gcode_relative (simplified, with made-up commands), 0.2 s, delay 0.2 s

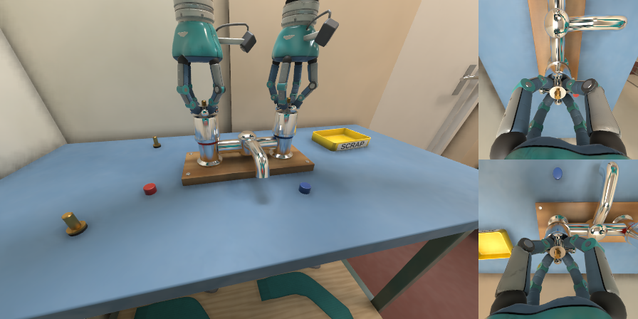R 501 -195 150, 0 -1 -100, 72 70 -1, 22, tips 0 -18 123, 20 0 123, 0 17 123, -20 0 123. L 502 -14 148, 0 1 -100, -73 -69 -1, 22, tips 0 18 123, 20 0 123, 0 -17 124, -18 0 123. Base. Camera 166 -18 214, 85 -17 -50, -20 -98 0

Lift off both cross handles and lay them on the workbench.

T1 G91 G1 X-0.1 Y0.1 Z0.7 A0.0 B0.0 C0.0 S16.4
T1 M100 (thumb) 0.0 5.0 -1.8
T1 M100 (index) 0.3 0.0 -1.7
T1 M100 (middle) 0.0 -5.0 -1.5
T1 M100 (ring) 4.6 0.0 -1.5
T2 G91 G1 X0.1 Y0.2 Z0.9 A0.0 B0.0 C0.0 S3.7
T2 M100 (thumb) 0.0 -11.9 -5.0
T2 M100 (index) -15.2 0.0 -6.4
T2 M100 (middle) 0.0 16.1 -7.0
T2 M100 (ring) 8.1 0.0 -7.3
